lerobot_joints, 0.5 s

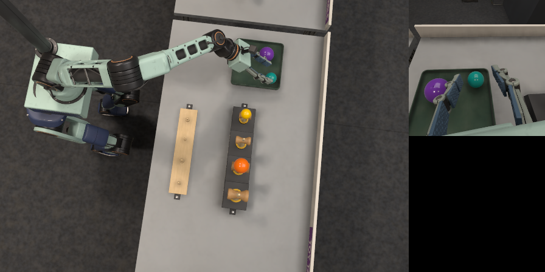R joints 11 53 45 87 -106 40 -102, 776 156 94, 76 -6 -65, 12 -97 23, 67. Torso joints 291. Base. Camera 609 -371 1499, -3 17 -98, 99 13 0
{"j1.pos": 10.9, "j2.pos": 53.2, "j3.pos": 44.9, "j4.pos": 87.2, "j5.pos": -106.2, "j6.pos": 40.5, "j7.pos": -102.3, "grip.pos": 48, "t1.pos": 290.6, "forward.pos": 0.0, "left.pos": 0.0, "turn_left.pos": 0.0}

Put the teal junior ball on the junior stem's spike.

{"j1.pos": 10.4, "j2.pos": 57.1, "j3.pos": 44.5, "j4.pos": 84.8, "j5.pos": -109.5, "j6.pos": 40.3, "j7.pos": -101.0, "grip.pos": 43, "t1.pos": 289.7, "forward.pos": 0.0, "left.pos": -0.1, "turn_left.pos": 0.0}
